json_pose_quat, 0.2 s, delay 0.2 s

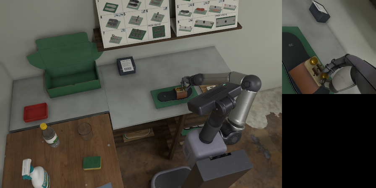R 489 -93 94, -1 0 -100, 99 16 -1, 11, tips 12 28 104, 20 50 105, 5 52 105, -8 35 48. Base. Camera -339 448 1274, 57 -17 -80, -26 -97 2
{"arm": {"position": [0.489, -0.093, 0.094], "rotation": [0.004, -0.649, -0.760, 0.001], "gripper": 0.011, "thumb": [0.012, 0.028, 0.104], "index": [0.020, 0.050, 0.105], "middle": [0.005, 0.052, 0.105], "ring": [-0.008, 0.035, 0.048]}, "base": [0.000, 0.000, 0.000]}

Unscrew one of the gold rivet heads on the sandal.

{"arm": {"position": [0.491, -0.095, 0.094], "rotation": [0.001, -0.292, -0.956, -0.001], "gripper": 0.000, "thumb": [0.014, 0.033, 0.103], "index": [0.019, 0.047, 0.104], "middle": [0.005, 0.049, 0.104], "ring": [-0.008, 0.036, 0.047]}}
